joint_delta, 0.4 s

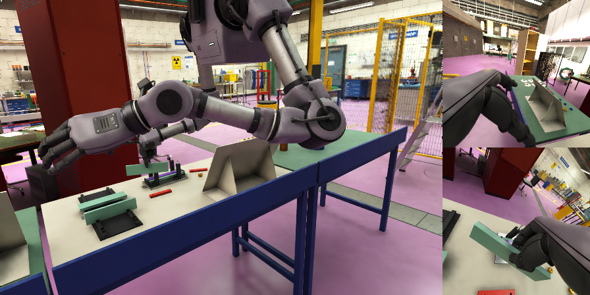R joints -16 8 93 -28 -87 107, 269 -426 143, -1 0 -100, -19 -98 0, 6, tips 15 37 123, 21 58 125, 5 58 125, -12 43 56, -28 40 51. L joints -18 30 132 29 -41 52, 459 262 427, 40 -63 -66, -92 -32 -24, 96, tips 15 12 123, 26 -105 124, 5 -106 125, -16 -106 122, -40 -102 103. Torso joints 764. Base. Camera 388 840 569, -36 -89 -28, -92 39 -4

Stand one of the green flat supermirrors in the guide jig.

R313627658568596433494t505532484i499483493m500484492r500500500l500500500 L501499500500499499500t500500500i500500500m500500500l500500500 B500500500
